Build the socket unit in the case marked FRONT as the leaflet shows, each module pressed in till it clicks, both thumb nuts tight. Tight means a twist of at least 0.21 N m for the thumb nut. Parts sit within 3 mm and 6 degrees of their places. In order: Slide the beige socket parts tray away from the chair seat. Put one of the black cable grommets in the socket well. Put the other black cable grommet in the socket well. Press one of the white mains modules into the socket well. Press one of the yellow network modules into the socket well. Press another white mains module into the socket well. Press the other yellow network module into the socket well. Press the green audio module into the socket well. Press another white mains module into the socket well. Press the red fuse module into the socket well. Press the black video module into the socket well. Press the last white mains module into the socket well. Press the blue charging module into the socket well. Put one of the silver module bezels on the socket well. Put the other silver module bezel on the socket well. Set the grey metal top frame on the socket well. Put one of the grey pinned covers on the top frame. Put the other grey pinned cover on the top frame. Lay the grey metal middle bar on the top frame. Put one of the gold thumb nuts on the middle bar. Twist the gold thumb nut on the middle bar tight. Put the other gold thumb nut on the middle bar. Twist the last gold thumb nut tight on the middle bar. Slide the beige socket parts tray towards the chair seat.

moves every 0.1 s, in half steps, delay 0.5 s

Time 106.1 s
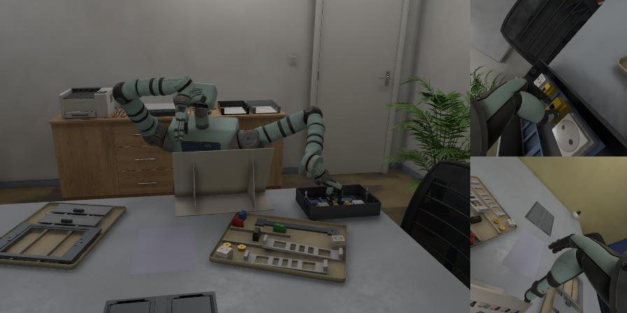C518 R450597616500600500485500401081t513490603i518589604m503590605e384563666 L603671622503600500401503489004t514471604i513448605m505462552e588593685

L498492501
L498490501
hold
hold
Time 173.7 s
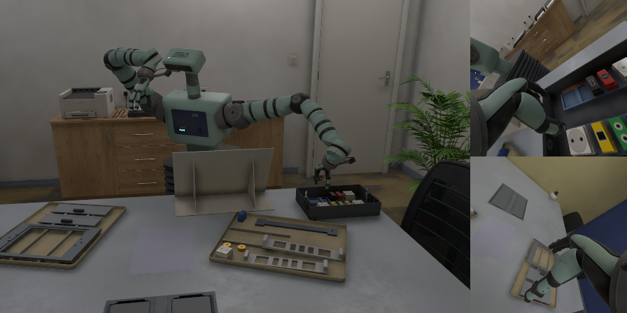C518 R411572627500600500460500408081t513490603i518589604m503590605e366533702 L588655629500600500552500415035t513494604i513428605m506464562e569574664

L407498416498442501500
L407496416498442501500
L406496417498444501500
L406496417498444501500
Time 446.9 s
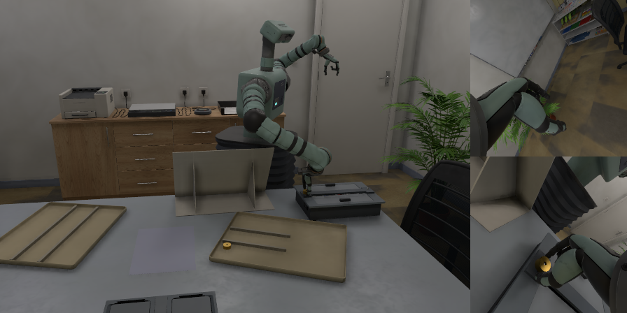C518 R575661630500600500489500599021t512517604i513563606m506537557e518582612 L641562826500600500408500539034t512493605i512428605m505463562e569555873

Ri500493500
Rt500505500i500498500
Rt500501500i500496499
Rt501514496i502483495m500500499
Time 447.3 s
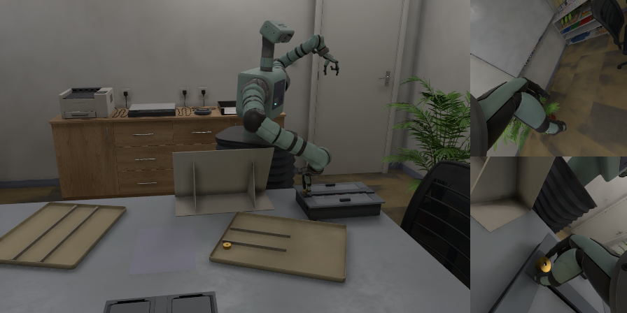C518 R575661630500600500489500599021t513516605i513563606m506536562e518582612 L641562826500600500408500539034t512493605i512428605m505463562e569555873

Rt503526490i505471488m500500497
Rt504533484i506464482
Rm500500497
R500498500t505532485i507465483m500500497
hold
Rm500500497
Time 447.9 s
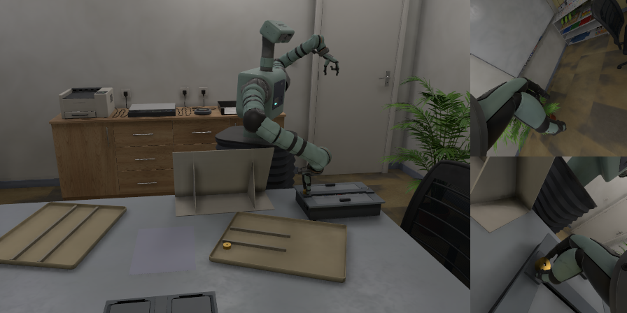C518 R575661630500600500489500599011t512523604i512557606m506536561e518582612 L641562826500600500408500539034t512493605i512428605m505463562e569555873

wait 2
R499498498499514498500t506532485m500500498
R499498498500530500500
R497498500500538500500
R497498500500538500500m500501499
R499498498500536500500
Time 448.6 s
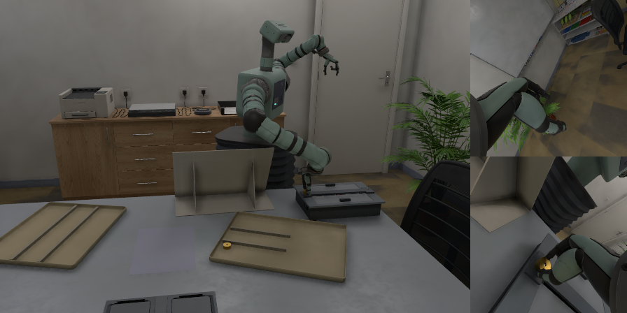C518 R575661630500600500489500599010t511524604i513556606m506536556e518582612 L641562826500600500408500539034t512493605i512428605m505463562e569555873

R499498498499534498500t510533485i506466483m500501499
R499498498499530498500
R499498498500528500500
R499498498500524500500t512533485
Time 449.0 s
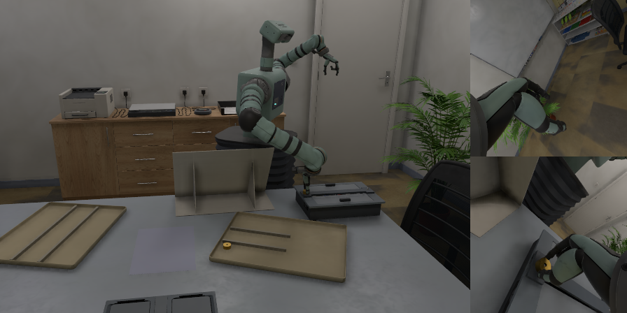C518 R575661630500600500510500599010t509523604i513556606m506536554e514581612 L641562826500600500408500539034t512493605i512428605m505463562e569555873

R499498498500520500500
R499498498500516500500
R499498498500512500500t514533484
hold
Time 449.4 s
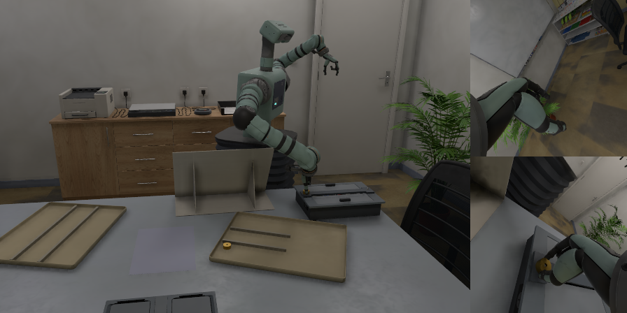C518 R574661630500600500533500594011t507524604i514556606m506538553e509579612 L641562826500600500408500539034t512493605i512428605m505463562e569555873

R499498498499504498500
hold
Rt515533484i506467483
Rt510526490i504474489
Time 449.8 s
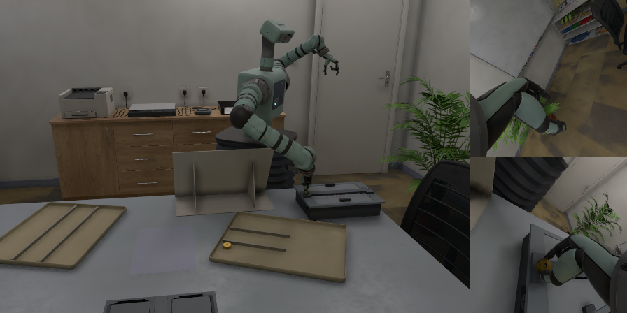C518 R574661630500600500545500589011t507524604i514556606m506538553e506578613 L641562826500600500408500539034t512493605i512428605m505463562e569555873

R491496502t502509498i502491498
Rt497499500i501501500
Rt497498500i500501500
R494496502t498498500i500501500
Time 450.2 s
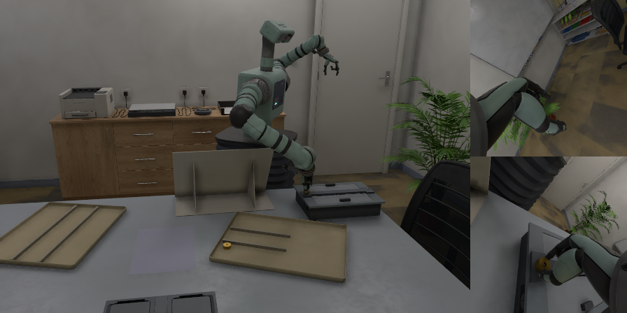C518 R575661630501600500547500588010t510524604i512556605m506538553e506578613 L641562826500600500408500539034t512493605i512428605m505463562e569555873

Rt500497500i501501500
Rt501493500i500504500m500500501
Rt503492500i500507499m500499505
Rt503494500m500500505
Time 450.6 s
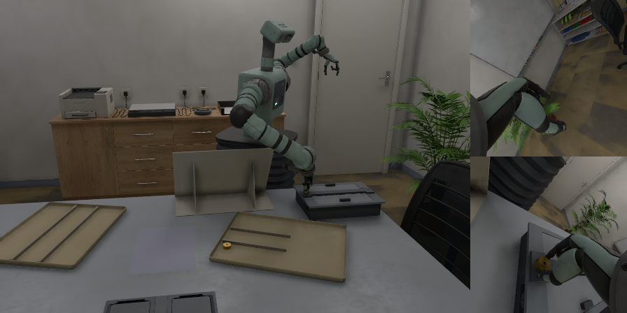C518 R575661630501600500548500588013t509523604i513559606m506538553e505578613 L641562826500600500408500539034t512493605i512428605m505463562e569555873

Rt503497500i499502499m500500505
Rt502500500i499499500m500500505
Rt502501500m499499505
R500500500t501506500i500496500
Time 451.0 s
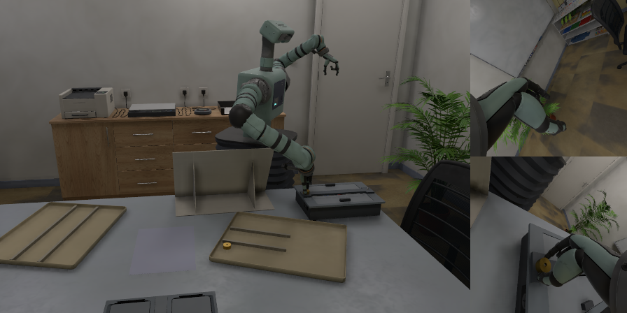C518 R574661630500600500548500588019t508518604i514562606m506538553e505577613 L641562826500600500408500539034t512493605i512428605m505463562e569555873

R503500500500492500500t502515498i502487498m500500499
R503500500500454500500t501504500i501495500m500501500
R502498499500416500500t500496500i500502500
R502498499500398500500t499493501i499505501m500500502
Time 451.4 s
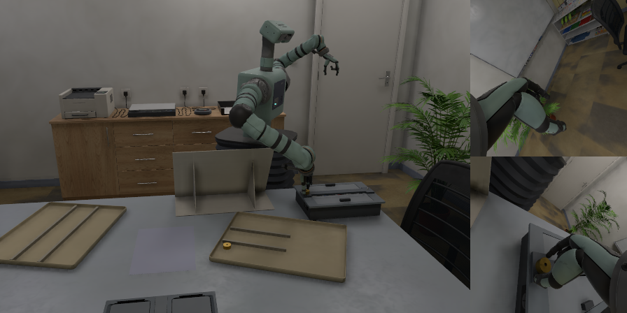C518 R574661630500600500548500588024t512514604i513565605m506537560e505577613 L641562826500600500408500539034t512493605i512428605m505463562e569555873

R501498502498394501500
R501496502498394501500
R500496500498394501500
R497496500498394501500
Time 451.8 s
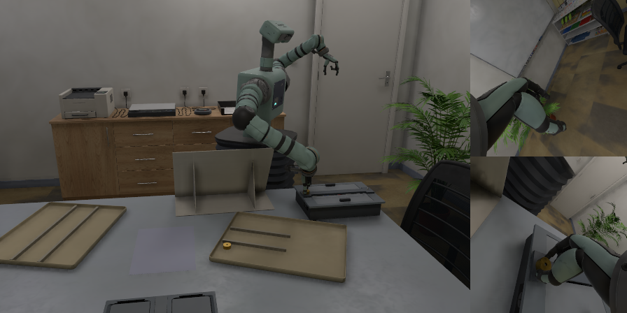C518 R575661630501600500526500597014t514521604i514559605m505537561e508579612 L641562826500600500408500539034t512493605i512428605m505463562e569555873

R498496501498392501500
R498498501498392501500
R497496500498400501500i500499500
R500496500498438501500
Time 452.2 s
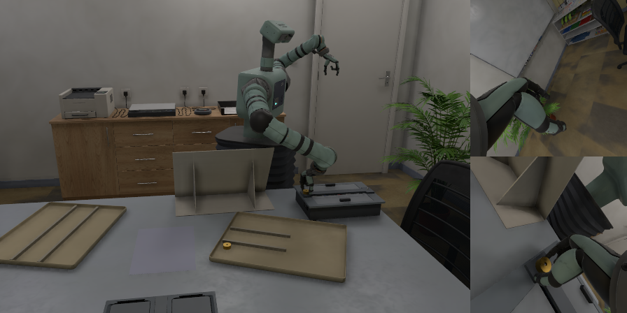C518 R575661630501600500449500586022t513515605i513564606m505537563e525582612 L641562826500600500408500539034t512493605i512428605m505463562e569555873

R498496501498478501500
R497498500t500501500
hold
hold
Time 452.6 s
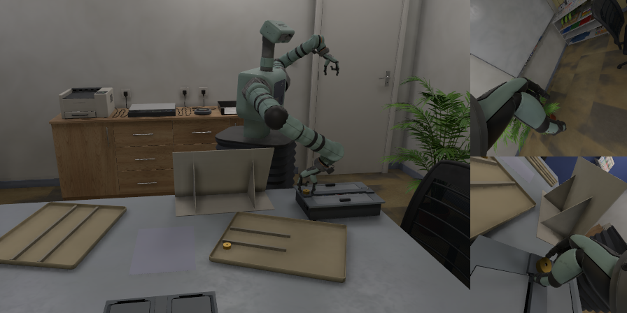C518 R575661630500600501403500524023t513515605i513564606m505537563e539579613 L641562826500600500408500539034t512493605i512428605m505463562e569555873

hold
Rt500506500i500493500
hold
Ri500493500
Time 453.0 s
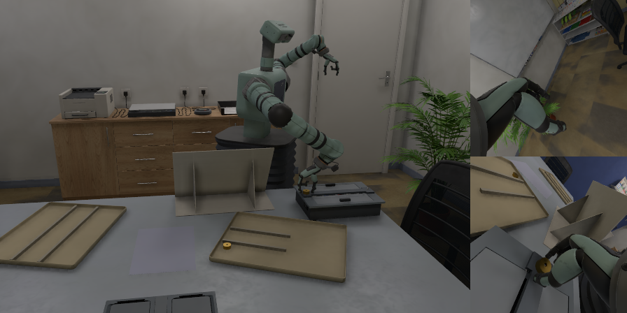C518 R575661630500600500400500505022t513515605i513563606m505537563e542577613 L641562826500600500408500539034t512493605i512428605m505463562e569555873

Rt500505500i500493500
Rt500505500i500498500
Rt500502500i500495499
Rt500506498i501491497m500500499
Rt501509497i502487496m500500497
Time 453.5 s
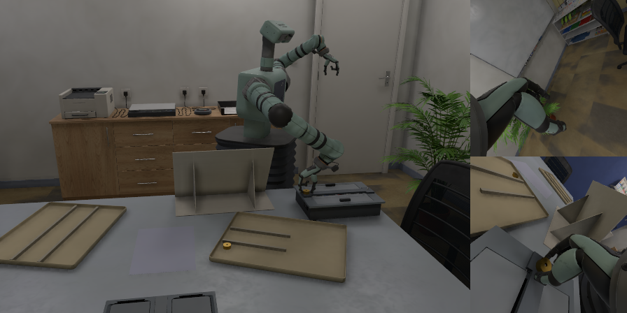C518 R575661630500600500400500506016t513519605i513559606m505537563e542577613 L641562826500600500408500539034t512493605i512428605m505463562e569555873

Rt501511497i502486496
R498498501m500500497
Rm500500497
hold
R500498500500522500500m500500497
R500498500500560500500
R500498500499586498500
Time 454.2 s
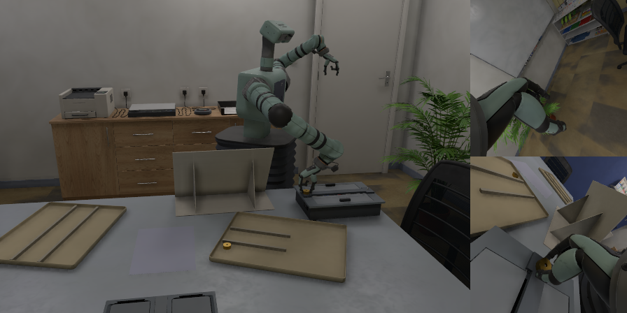C518 R575661630500600500400500506012t513522604i513556606m505537560e542577613 L641562826500600500408500539034t512493605i512428605m505463562e569555873

R498498501500594497500t504511497m500500498
R500498503502596499500
R503498503502598499500
R504498502500598500500t505511497m500500498
R503498500500596500500
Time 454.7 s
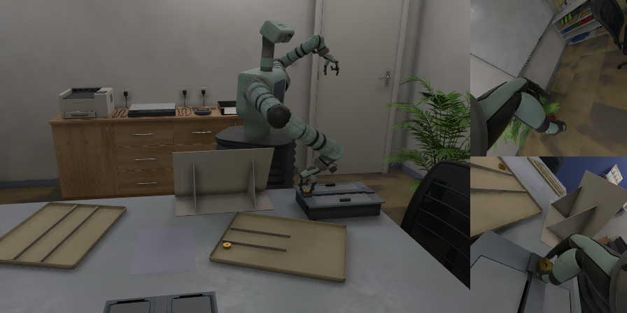C518 R575661630499600500404499526012t511522604i513556606m505537557e540579613 L641562826500600500408500539034t512493605i512428605m505463562e569555873

R502498499500598497500
R496498495500598497500t508511498i501488497m500501499
R493498495500598500500
R495498497500598500500
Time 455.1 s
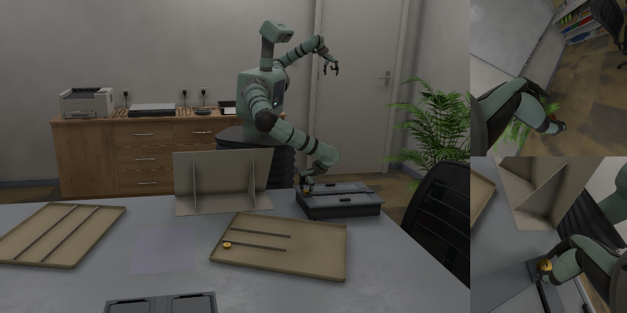C518 R574661630500600500444500583011t510522604i513555606m505537555e528582612 L641561826500600500408500539034t512493605i512428605m505463562e569555873

R496498498502596499500
R494500500500598497500
R491498502500576497500t510509498
R491498505502536499500
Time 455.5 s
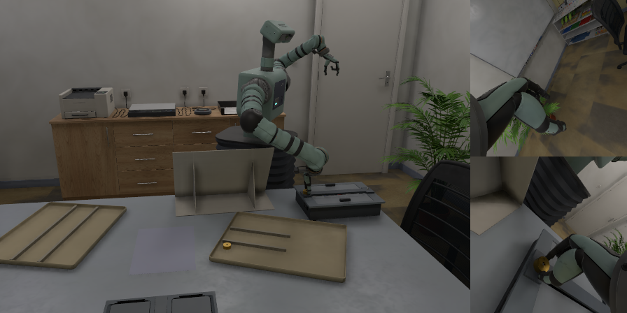C518 R576661630500600500513500599011t509522604i513555606m505537553e513582612 L642562826500600500408500539034t512493605i512428605m505463562e569555873

hold
hold
hold
R491496508t506504500i501495499
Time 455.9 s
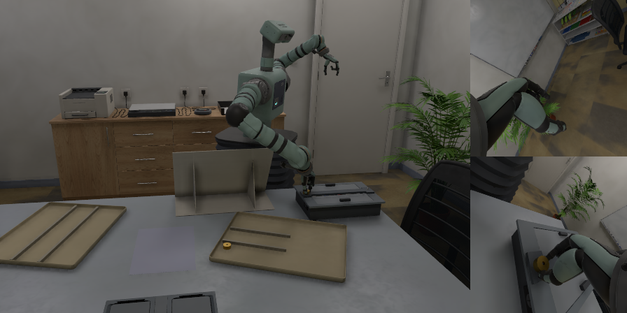C518 R576661629499600499576501566009t508524604i512555606m505538553e501575613 L641562826500600500408500539034t512493605i512428605m505463562e569555873

R491494508t501500500i500499500
Rt500499500i500501500
R492496506500494500500t501498500i500501500
R494498505498460501500t501498500i500501499
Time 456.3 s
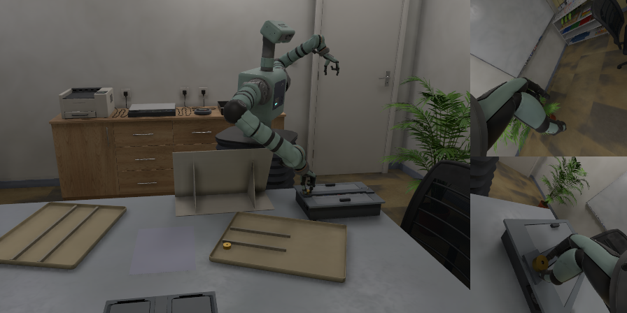C518 R576661629500600500585500553008t508526603i513554606m505538553e500573614 L641562825500600500408500539034t512493605i512428605m505463562e569555873

R497498503498424501500t501498500i500500499
R500498500500406500500t503492500i501506499m500499504
R500498500503410500500t505491500m500500505
R502496499501444502500m500500505
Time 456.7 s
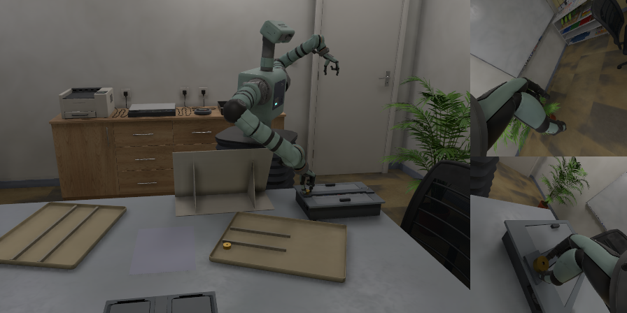C518 R575661629500600500585500553012t506523604i512557606m505538553e499573614 L641562826500600500408500539034t512493605i512428605m505463562e569555873

R500496500t503498501i500501500m500500505
R496496501498496501500m500500504
Rm500499504
R498498501500500500500
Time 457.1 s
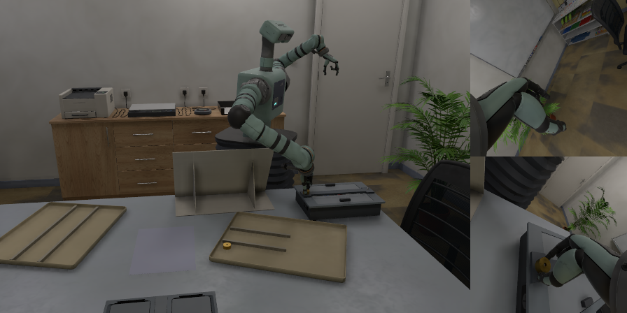C518 R575661630501600500543500590018t508519604i512561605m505537554e504578613 L641562826500600500408500539034t512493605i512428605m505463562e569555873

R500498500t501504500i500497500
Rt500506500i500495500
Ri500495500
Rt500505500i500495500
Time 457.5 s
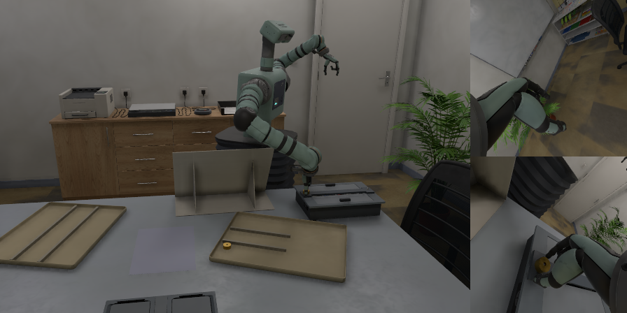C518 R575661630500600500528500596023t512514605i513564605m505537560e509580612 L641562826500600500408500539034t512493605i512428605m505463562e569555873

Rt500505500i500499500
Rt500505500
Rt501506499i501493499
Rt502518494i503480494m500500498
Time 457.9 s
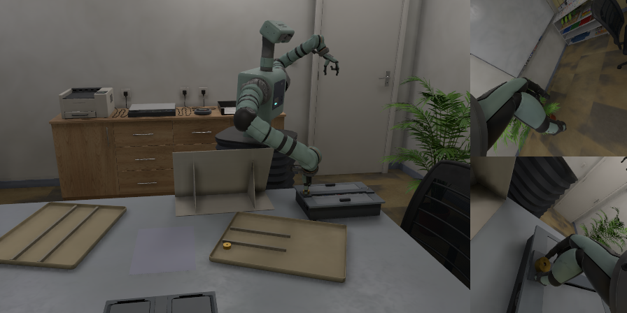C518 R575661630500600500528500596018t513518605i513560605m505536562e509581612 L641562826500600500408500539034t512493605i512428605m505463562e569555873

Rt504529487i505469487m500500497
Rt504532485i505466484
Rt504530487i504469486m500500497
Rt505532485i505467484m500500497
Rt505529487i504470486
R498498501t504522491i502477491m500500497
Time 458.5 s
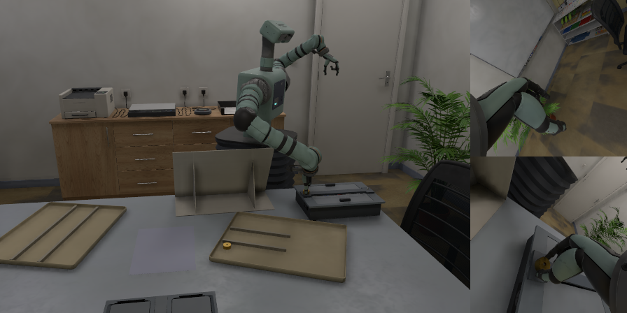C518 R575661630500600500528500596011t512523605i513558605m506536561e509581612 L641562826500600500408500539034t512493605i512428605m505463562e569555873

Rt504515495i501484495
Rt504519494i502481494m500500497
Rt505523492i504478492
Rt505526490i504475490m500501498
R499498498t506529488i505472488
R497498500500504500500t506533485i503468484
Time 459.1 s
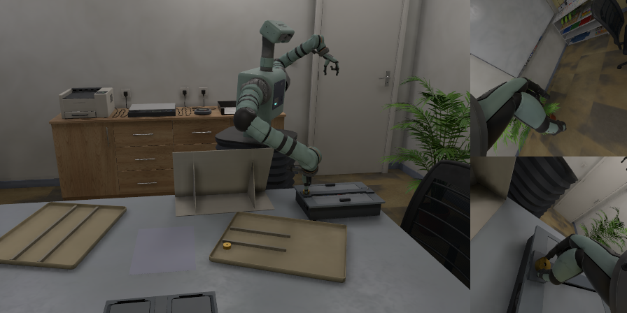C518 R575661630500600500528500596011t511524604i513557605m506536556e509581612 L641562826500600500408500539034t512493605i512428605m505463562e569555873

R497498500500516500500
R500496500500530500500t507530487i503471487
R500496500500536500500t510533485i505469485
R502498499500538500500t512533484
R502498499499536498500
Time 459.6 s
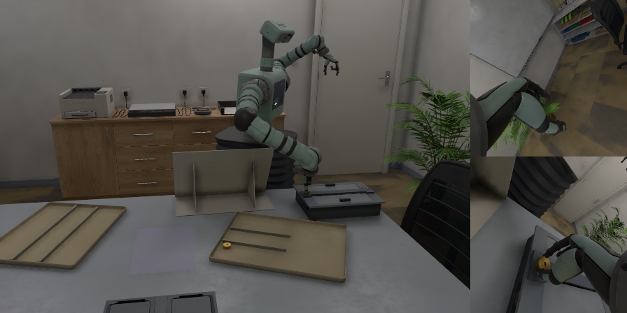C518 R575661630500600500528500596010t512524604i518556605m506537553e509581612 L641562826500600500408500539034t512493605i512428605m505463562e569555873

R502496499499534498500
R502496499500532500500
R500498497502530499500t516533484
R500496497502526499500
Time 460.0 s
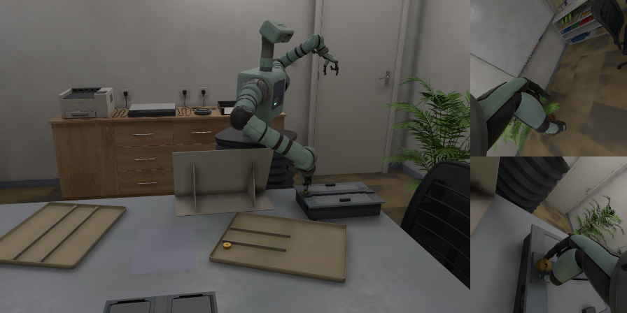C518 R574661630500600500545500590010t507524604i515556605m506537553e506579613 L641562826500600500408500539034t512493605i512428605m505463562e569555873

R502496499500522500500t518533484
R502496499499518498500
R503496495499512498500
R505498493499508498500t506531485
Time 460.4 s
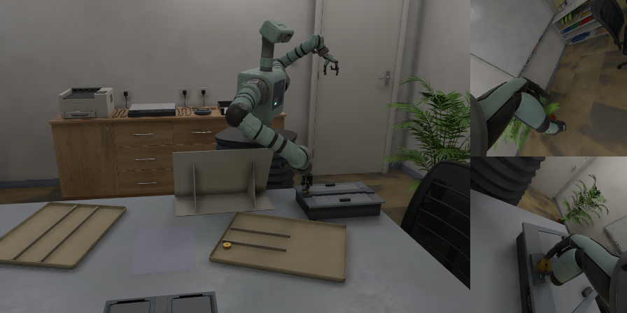C518 R574661631499600500565500576010t505524604i515555605m506537553e502577613 L641562826500600500408500539034t512493605i512428605m505463562e569555873

Rt495511495i505473486
Rt494503501
Rt494503500
Rt494505498i505476486
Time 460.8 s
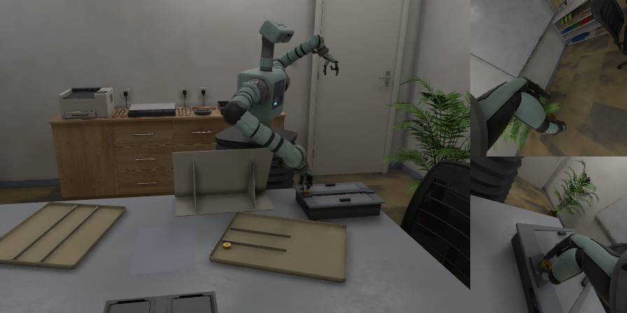C518 R574661631500600501576500565008t516526604i514554605m506537553e500575614 L641562826500600500408500539034t512493605i512428605m505463562e569555873

R497498487498500501500
hold
Rt494504498m500501499
R499500496500500500500t493497502i503482491m500501498
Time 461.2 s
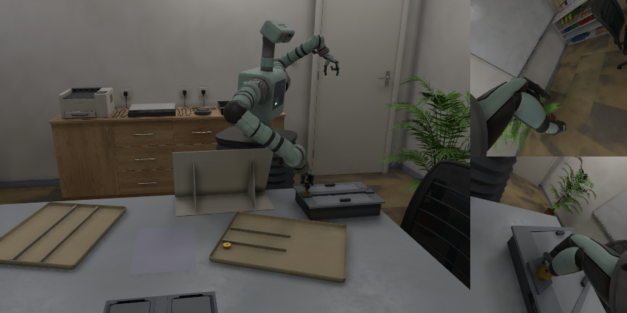C518 R575661632500600501578499562000t522551594i514545603m506537553e500575614 L642562827500600499408500539034t512493605i512428605m505463562e569555873

Rt493491505i502490495
Rt492485507i500499499m500501498
Rt491481508i498505501
Rt492481507m500499502
